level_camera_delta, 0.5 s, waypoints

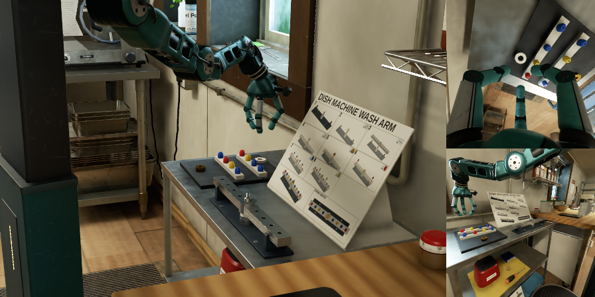R 121 496 1844, 0 100 0, -96 0 -29, 43, tips 0 -30 152, 26 15 152, -25 15 153. Base. Camera 621, 0 29 96, 100 -1 0

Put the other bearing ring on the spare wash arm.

R499564501500500500501t500500500i500500500m499500500 B500500500
